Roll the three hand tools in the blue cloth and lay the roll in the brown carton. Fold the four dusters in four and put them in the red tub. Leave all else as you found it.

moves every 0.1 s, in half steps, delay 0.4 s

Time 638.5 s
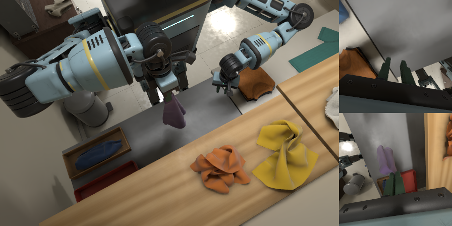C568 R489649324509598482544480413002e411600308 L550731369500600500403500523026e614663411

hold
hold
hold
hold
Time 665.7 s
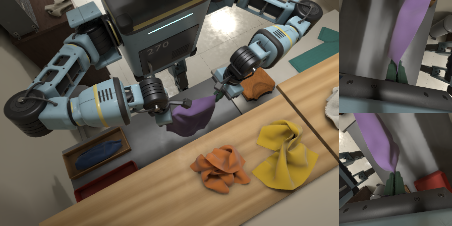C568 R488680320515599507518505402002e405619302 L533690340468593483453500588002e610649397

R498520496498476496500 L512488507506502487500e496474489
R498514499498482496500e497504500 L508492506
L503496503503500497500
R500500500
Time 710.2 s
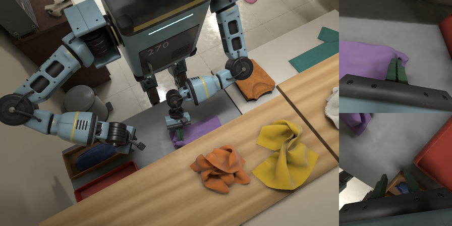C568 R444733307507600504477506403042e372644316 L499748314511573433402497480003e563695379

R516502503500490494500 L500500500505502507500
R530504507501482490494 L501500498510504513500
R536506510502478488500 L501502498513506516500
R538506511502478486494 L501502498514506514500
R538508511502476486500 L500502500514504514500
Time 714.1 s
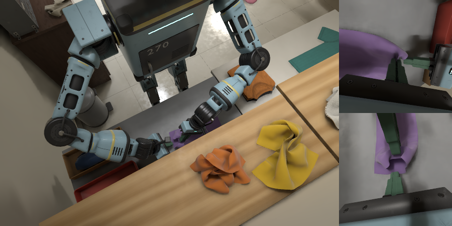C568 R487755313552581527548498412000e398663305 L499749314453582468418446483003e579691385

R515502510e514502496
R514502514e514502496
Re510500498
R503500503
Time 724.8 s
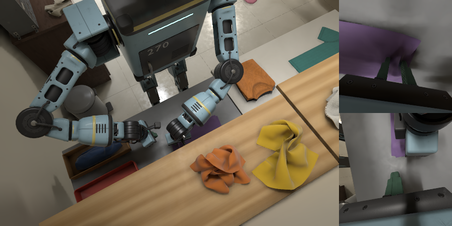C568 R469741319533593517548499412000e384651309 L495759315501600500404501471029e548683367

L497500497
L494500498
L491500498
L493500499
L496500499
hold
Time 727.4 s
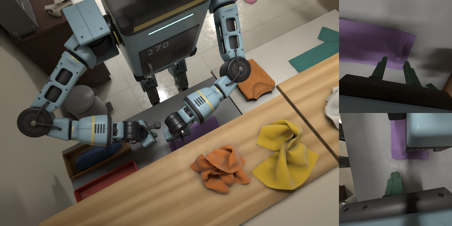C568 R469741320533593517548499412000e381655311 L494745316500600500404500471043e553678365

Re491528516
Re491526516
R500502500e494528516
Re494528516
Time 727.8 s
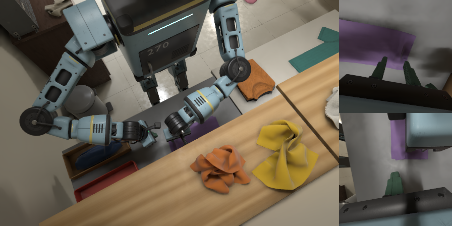C568 R469741319533593517548499412000e379661314 L494745316500600500404500471043e553678365

hold
hold
hold
hold
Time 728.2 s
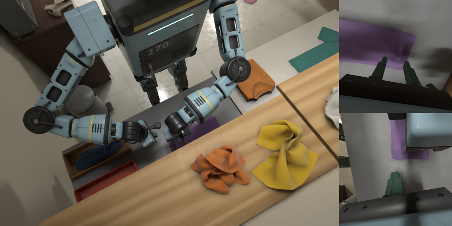C568 R469741320533593517548499412000e377667318 L494745316500600500404500471043e553678365

R500500500499498502540 L505500504500500500497
R502502494492490501500 L521498518498500499500e529496506
R508504491483482501500 L538496532e554496514
R513504487480478502500 L546496539498500499500e561500520
R516506487479478500500 L546498539498498499500e559502523
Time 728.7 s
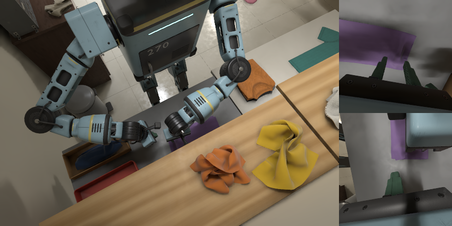C568 R469741320533593517548499412000e376669319 L494745316500600500404500471043e553678365

R518506484479478500500 L546498536498498499500
R520506485480478502500 L543498533498500499500
R522506487480478502500 L541500532497500497500
R524506487479478500500 L542500530
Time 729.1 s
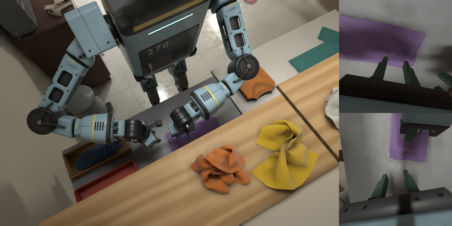C568 R470742318531595511558491419040e379670318 L501744322501600498404500471040e563678367

R527506486480476502500 L541500526497498500500
R528506485483476504500 L539500525
R534508484486476507500 L538502524
R541510485485474508500 L539504522500500503500e539494525
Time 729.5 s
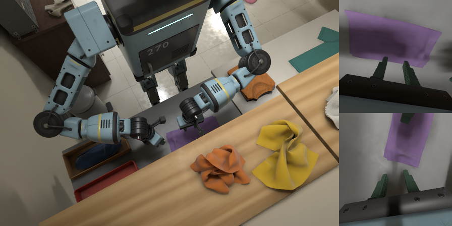C568 R475743315529596501571480432040e383673315 L511744329502600496405501470040e574678373

R547510485485474508500 L539506522e539492528
R550510487486476507500 L536504522500498503500
R554508485486476507500 L533504520497498503500
R554512488488474508500 L531508519
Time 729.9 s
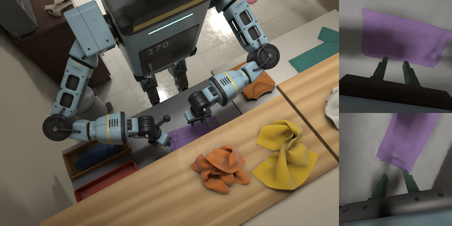C568 R481744311527596494582474450040e391676312 L520744335502600494405500469040e583678379

R556510489486474507500 L527506515500500503500
R553508493486476507500 L524506512500500503500
R552508494491478508500 L518506510
R552508497495478509500 L516506509500498503500
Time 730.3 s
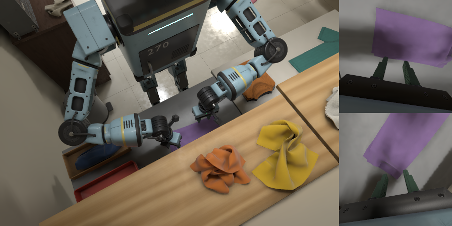C568 R492747308523597489592475470040e404679309 L528745339499600493405497469040e592677385

R552508500498480512500 L515506507
R552506500499480510500 L513506506
R554506501499480510500 L512506505499500502500
R554506501499482510500 L512506502500498503500
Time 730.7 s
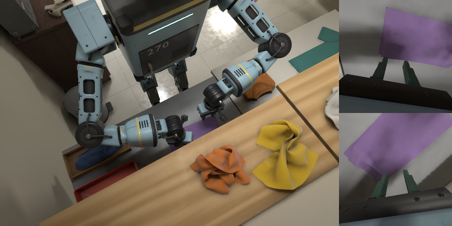C568 R504749306519597484597479490040e418680307 L533746342498600493405496469040e596677390

R554506504499482510500 L512506502500498503500
R555506507499480510500 L510506501
R553504508499480510500 L507508501500500503500
R551506511499482510500 L506508500
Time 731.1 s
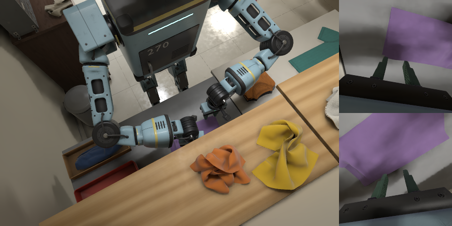C568 R516751306514598486599487506040e433680306 L536748344496600493406494468040e598677394

R551508514501486508500 L506510500
R551508514502490510500 L504512498502500501500
R551508514502492510500 L503514500503500503500
R551508517502492510500 L501514498503500503500
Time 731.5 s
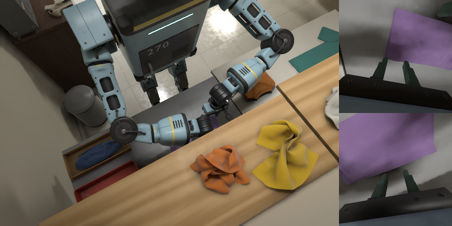C568 R528752308508599488598495520040e449679309 L538749344494600493406492467040e600678396

R549508520505492509500 L503516497
R546508520504494508500 L503516497502500501500
R528506513502496504500 L503510500
hold
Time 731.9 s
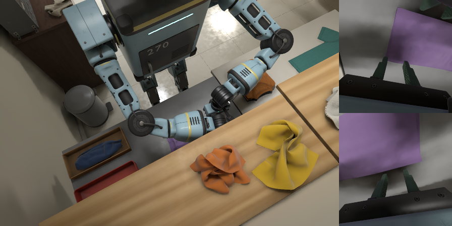C568 R538754311502599489596501528040e464679316 L539751344493600494406492467040e600679396

hold
L498500499
hold
hold
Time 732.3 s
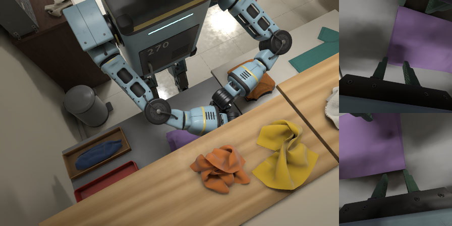C568 R549755315496600492594507534040e477678325 L540755343492600495406491467040e599680396

R500504506502500504500 L503504500e501496498
R501508511505500507500 L506510500497500500500e503498500
R503510515508500506500 L507512498496500499500
R503512513508500506500 L506512500496500499500
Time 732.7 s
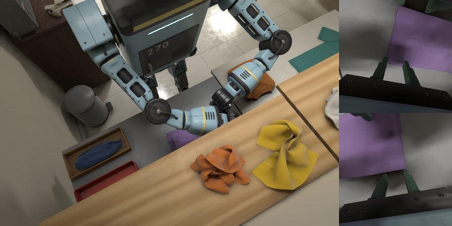C568 R548755315496600492594506534040e477678325 L540755343492600495406491467040e599680396

R504510514506500508500 L506512500496500499500
R503510513505500507500 L506512500496500499500
R501506508503500503500 L503506500496500499500
L500502500
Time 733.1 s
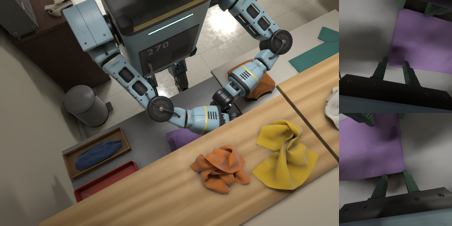C568 R549757316493600495594508534040e480679328 L541756343492600494406491467040e599680397

hold
L500500500
hold
hold
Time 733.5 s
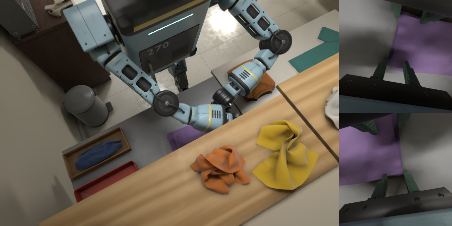C568 R549759320488599500593511535040e484679333 L542759343493599490406490467040e600681398

L500502500
R500502500
R500504500 L500502500
R500504500 L498504499
hold
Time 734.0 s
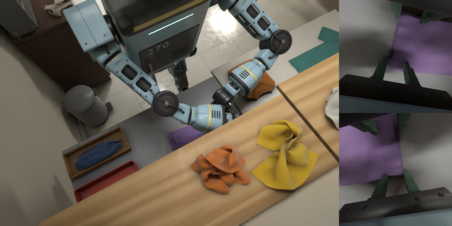C568 R549759319488599500593511535040e484679333 L542759343493599490406490467040e600681398

R500502500 L500502500
hold
L500502500
hold
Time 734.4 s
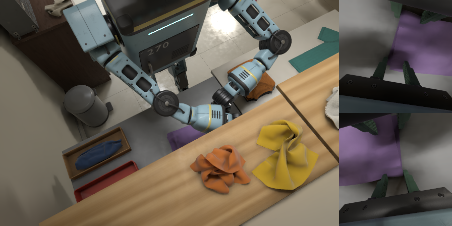C568 R549759319488599500593511535040e484679333 L542759343493599490406490467040e599681398

hold
R498500499500500500494 L498502499500500500494
R496502499 L496502499
R493504496500500500494 L493502496500500500494
R493504496 L493502496
R494502498500500500495 L494502498500500500497
R496502499
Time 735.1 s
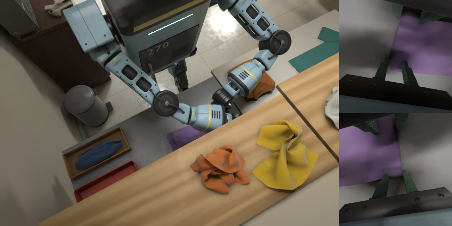C568 R549760319488599500593511535034e484679333 L541759343493599490406491467034e599681398

hold
hold
hold
hold
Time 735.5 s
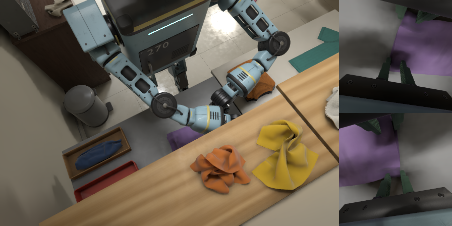C568 R548760319488599500593511534025e482680332 L540760342494599490406491467025e598682397

R498502499500500500494 L500500500499500502494
R496502499 L497502500
R494502498500500500494 L494502498500500500494
R493502496 L493502496
R493502496499500502497 L493502496
hold
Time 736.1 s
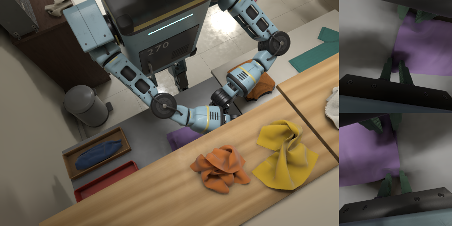C568 R547760319489599500593511535019e482680331 L540760342493599490406490467019e598682397

R498502499
hold
hold
R498502499500500500496 L497502500502500501496
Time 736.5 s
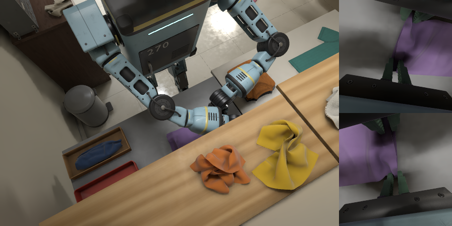C568 R546760318488599499593511535012e480680330 L539760341493599490406490467013e597682396

R497504497
R496504499500500500497 L496504499500500500496
R494502498 L496504499
R494506498 L496504499
R494506498 L496504499
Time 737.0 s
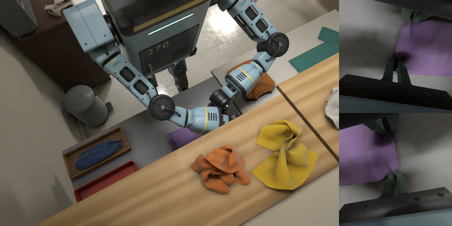C568 R546760318488599499593512535008e480680330 L538760341493599491406490467011e597682396

R494506498502502501497 L496504499500500500497
hold
L500504500500500500497
hold
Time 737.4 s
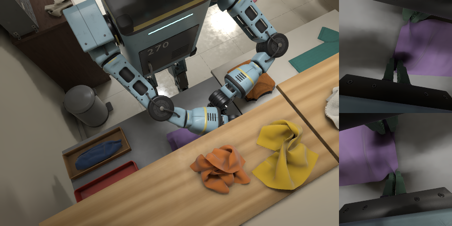C568 R545760318488599499593511535004e479680329 L537760341493599490406490467010e597683395

hold
R494498498498498496504 L497498500500500497500
R490492497495498493500 L493492499497498495500
R490486494495500493500 L490488494495498493504
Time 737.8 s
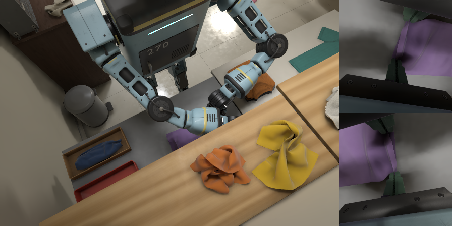C568 R544760318488599500593512534002e479680329 L537760341493599490406490467002e596683395

R491484495495500493500 L488486495497500495500
R491486498495500493500 L490486497497500495500
R491486498496500492500 L490486497497500495500
R490486497496500492500 L490486497498500493500
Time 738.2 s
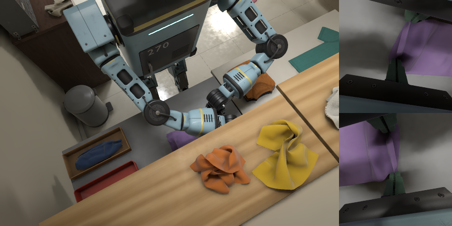C568 R543759317491600498593510535002e475681325 L536759341496599488406492467002e596683395

R488486495495500493500 L490488497498498493500
R490486497495500493500 L490488497497498495500
R491488498497500495500 L493488496497500495500
R494492498 L494492498
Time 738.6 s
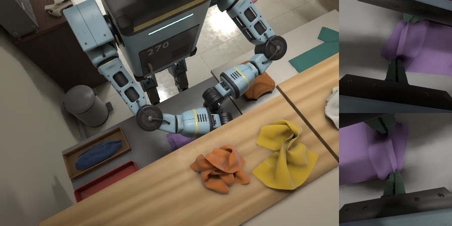C568 R541756317496600494594506534002e469681320 L534756340499599486406495467003e594682392

R498498499 L497498500498500499500
L500500500
hold
hold
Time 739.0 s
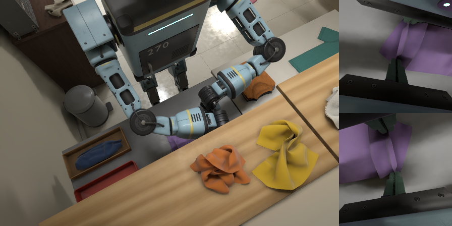C568 R539753316501600491594502534002e463680316 L532753339504599484406499466003e592682390

R494492498497500497500 L494494498497500497500
R487484497494500495500 L488488495494500495500
R485480496494500495500 L485484496492500494500
R485482496494500495500 L485484496492500494500
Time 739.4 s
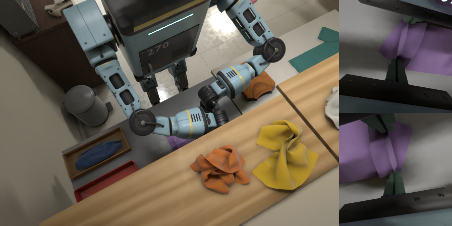C568 R539752316501600491594502534002e463680316 L531752339505598483406499466003e592682389

R487482494494500495500 L485486496492500494500
R485482493494500495500 L485486496492500494500e489494485
R485482493494500495500 L485486496492500494500
R485484496494500495500 L485486496492500494500
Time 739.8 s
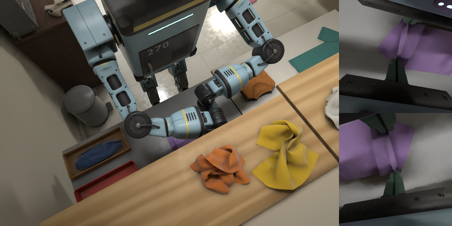C568 R536749315504599487594501534002e459679313 L529750338508597479406500466003e591682388

R484486497494500495500 L485488496494500495500
R484482494494502495500 L484486494492500494500
R485482493494502495500 L484486494491502495500
R484482494494500495500 L485486496491502495500
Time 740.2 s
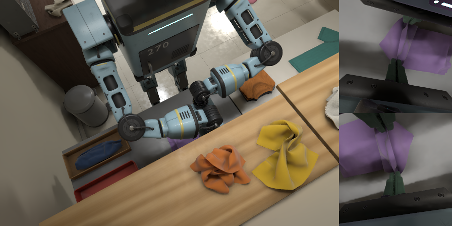C568 R533745313508598482594498534002e454677310 L526746337513595473406503466003e588681385

R484482494494500495500 L485484496494500495500
R485482496495500493500 L484484494494500495500
R484480494495500493500 L484484494493500496500
R484480494494500495500 L483484496493500496500
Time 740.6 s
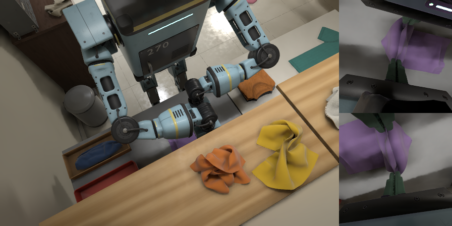C568 R530742312512597478594496533002e449676308 L523744336516593468406505466003e585682382

R484480494494500495500 L483484496493502496500
R484482494494500495500 L483484496494502495500
R484484494495500493500 L484486494494500495500e483492483
R482486493495500493500 L485488493493500496500
